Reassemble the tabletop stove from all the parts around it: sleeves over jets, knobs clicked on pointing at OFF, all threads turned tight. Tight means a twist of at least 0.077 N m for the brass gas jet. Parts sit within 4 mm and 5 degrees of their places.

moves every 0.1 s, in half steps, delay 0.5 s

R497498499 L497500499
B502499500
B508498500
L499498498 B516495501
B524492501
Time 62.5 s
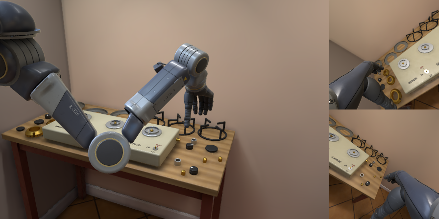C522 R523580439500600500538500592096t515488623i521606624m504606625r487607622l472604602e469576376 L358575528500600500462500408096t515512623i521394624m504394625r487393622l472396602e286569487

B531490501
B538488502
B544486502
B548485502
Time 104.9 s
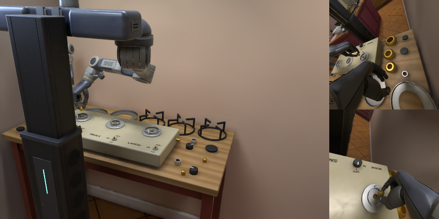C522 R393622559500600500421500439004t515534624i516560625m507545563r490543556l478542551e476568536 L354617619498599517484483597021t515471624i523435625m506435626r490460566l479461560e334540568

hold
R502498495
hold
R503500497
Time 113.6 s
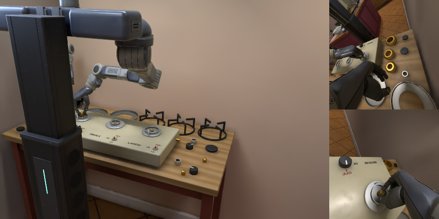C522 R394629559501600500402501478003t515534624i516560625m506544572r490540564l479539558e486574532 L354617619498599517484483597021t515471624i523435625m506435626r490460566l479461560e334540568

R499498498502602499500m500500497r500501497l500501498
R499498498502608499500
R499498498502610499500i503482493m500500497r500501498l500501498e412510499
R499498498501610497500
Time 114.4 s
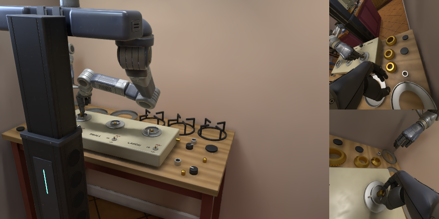C522 R394629559499600499462501593003t513533624i516559625m506544566r490541558l479540553e481592518 L354617619498599517484483597021t515471624i523435625m506435626r490460566l479461560e335539568

R499496498500592500500
R499496498499566498500
R499498496499528498500
hold
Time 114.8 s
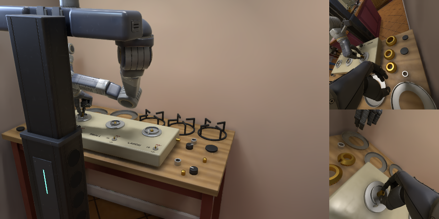C522 R394629559499600499540501592004t512533624i516559625m507545564r490542557l478541551e460590519 L354617619498599517484483597021t515471624i523435625m506435626r490460566l479461560e335540568

Rt508519493r500501499
R501498497500500500500
hold
hold
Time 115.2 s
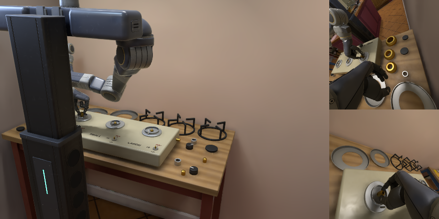C522 R394629559499600500586501551004t512533624i516559625m507545562r490542556l478542551e444583519 L354617619498599517484483597021t515471624i523435625m506435626r490460566l479461560e335540568

hold
hold
R500498500500498500500t503510497i501491497
R498498501499494498500t500501500i500500501
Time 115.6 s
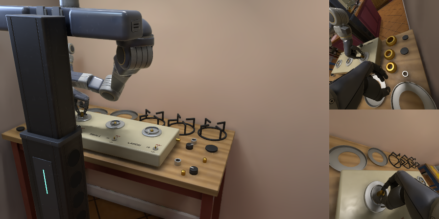C522 R394629559499600500588501548004t514533624i516559625m507545562r490543556l478542551e443583518 L354617619498599517484483597021t515471624i523435625m506435626r490460566l479461560e335540568

R498498501499490498500t500499500i500501500
R500498500501482497500t501497500i500502500
R501500497500450500500t501496500i500503499
R503500497500416500500t501496500i499505500m500500502r500499502l500499501
R503500497500402500500t501497500m500497504r500497503l501497503e591528508
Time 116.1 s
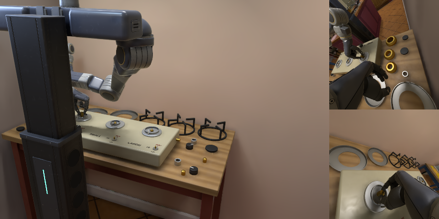C522 R394629559499600500587501549005t513533624i516560625m507545562r490543556l478542551e444583518 L354617619498599517484483597021t515471624i523435625m506435626r490460566l479461560e335540568

R502498495500400500500m500498508r500498506l500499504
R500498496500398500500i500501500m500499504r500499504l500499503
R500500496500398500500m500500503r500500503l500501504e594512499
R501500497500398500500m500500502r500500502l501499505
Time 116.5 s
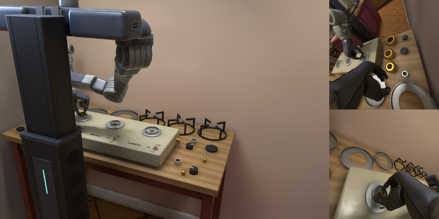C522 R394629559499600500576501565009t514530624i516562625m507545562r490543556l478542551e448585519 L354618619498599517484483597021t515471624i523435625m506435626r490460566l479461560e335540568

R501498497500398500500r500500502l501499504e582490503
R501498497500400500500m500500502r500500502
R502498499500400500500m500500502r500500502
R502498499499404503500m500500502r500500502e544454532
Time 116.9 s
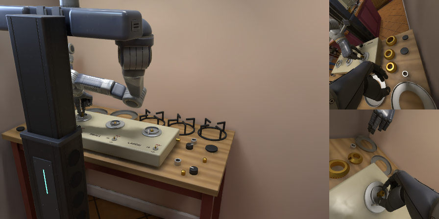C522 R394629559500600499512501599012t514527624i515566626m507543569r490540561l478540555e468591519 L354617619498599517484483597021t515471624i523435625m506435626r490460566l479461560e335539568

R502498499499410503500m499500502r500500502
R503498501500414500500m499500502
R501498502500414500500m500501502
R500496500498412501500
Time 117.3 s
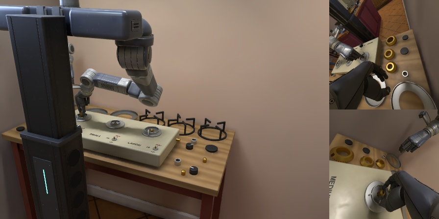C522 R394629559501600499440501580013t514527624i515567626m507543571r490540563l479539559e486589520 L354617619498599517484483597021t515471624i523435625m506435626r490460566l479461560e335539568

R499496498498408501500m500501501
R499498496501404502500
R499498496501400502500
R500496496501412502500
